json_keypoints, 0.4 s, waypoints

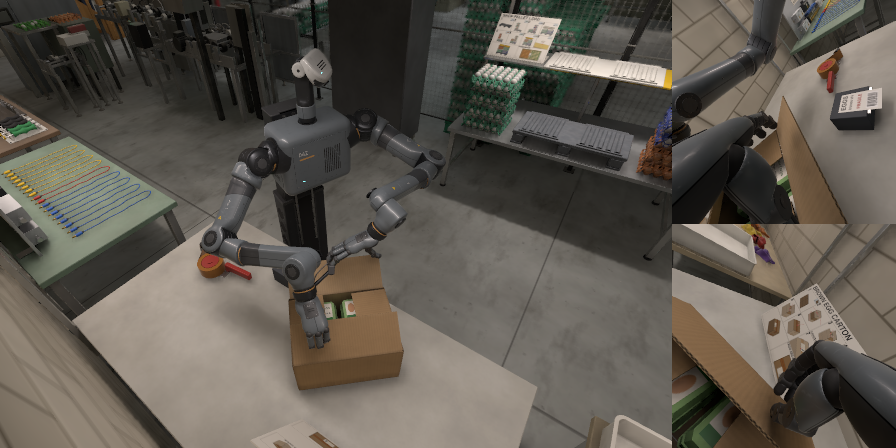R 613 -301 243, -2 1 -100, 97 -25 -2, 9, tips 17 35 123, 25 60 125, 6 60 125, -14 60 121. L 455 -77 269, 4 -9 -100, 36 93 -7, 96, tips 16 37 106, 32 -130 106, 6 -131 108, -20 -131 104. Base. Camera 1086 -507 1154, -63 37 -68, 53 85 -4
{"right": {"points": [615.7, -302.2, 362.6, 599.1, -297.0, 243.0, 627.3, -304.2, 242.3], "thumb": [17.1, 34.5, 123.2], "index": [24.7, 60.1, 124.5], "middle": [5.6, 60.2, 124.7], "ring": [-13.8, 60.3, 121.1]}, "left": {"points": [450.4, -66.1, 388.0, 475.7, -23.3, 264.3, 433.4, -131.0, 272.8], "thumb": [16.5, 36.9, 106.2], "index": [31.8, -130.0, 106.1], "middle": [5.6, -131.1, 107.6], "ring": [-20.5, -130.6, 103.6]}, "base": [0.0, 0.0, 0.000]}

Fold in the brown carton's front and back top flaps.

{"right": {"points": [614.5, -301.9, 360.3, 591.6, -295.3, 241.0, 631.4, -305.4, 239.8], "thumb": [16.2, 23.1, 125.2], "index": [24.8, 60.9, 125.1], "middle": [5.6, 60.3, 124.7], "ring": [-14.2, 60.2, 121.1]}, "left": {"points": [365.4, -9.6, 385.8, 394.7, 29.5, 261.8, 360.1, -80.6, 273.1], "thumb": [16.3, 37.2, 106.0], "index": [31.8, -130.5, 106.8], "middle": [5.6, -131.1, 107.7], "ring": [-20.9, -130.6, 103.6]}, "base": [-0.1, 0.0, 0.000]}
